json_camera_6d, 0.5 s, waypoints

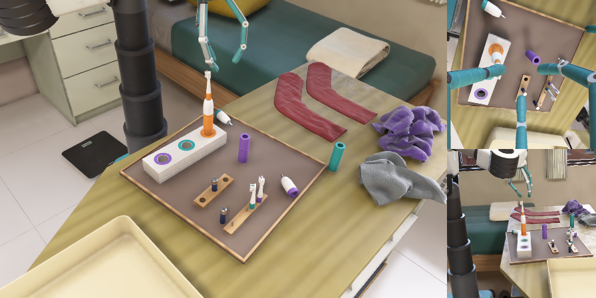R -6 -206 854, 15 81 57, 59 39 -71, 51, tips 0 -32 199, 28 16 199, -28 16 200. Camera 690, 4 -74 -67
{"arm": {"position": [-0.006, -0.206, 0.854], "rotation": [0.793, -0.443, 0.418, 0.590, 0.387, -0.708], "gripper": 0.051, "thumb": [0.000, -0.032, 0.199], "index": [0.028, 0.016, 0.199], "middle": [-0.028, 0.016, 0.200]}}

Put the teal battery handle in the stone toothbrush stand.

{"arm": {"position": [0.185, -0.120, 0.870], "rotation": [0.774, -0.513, 0.371, 0.579, 0.337, -0.743], "gripper": 0.052, "thumb": [0.000, -0.032, 0.199], "index": [0.028, 0.016, 0.199], "middle": [-0.028, 0.016, 0.200]}}
